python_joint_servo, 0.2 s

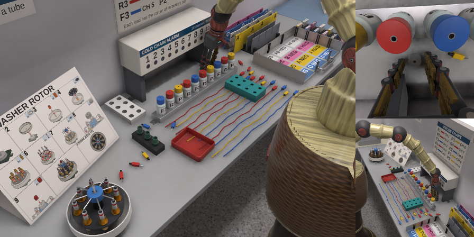R joints 46 56 28 56 8 30 -32, 570 -538 33, 17 -8 -98, 37 93 -1, 44. Torso joints 411. Base. Camera 189 764 871, 29 -70 -65, -93 -38 0
arm.servo_j([0.810, 0.974, 0.489, 0.985, 0.138, 0.522, -0.550])
arm.gripper.move(0.044)
torso.move(0.411)
base.move(0.000, 0.000, 0.000)

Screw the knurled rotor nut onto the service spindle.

arm.servo_j([0.809, 0.987, 0.488, 0.976, 0.139, 0.518, -0.551])
arm.gripper.move(0.016)
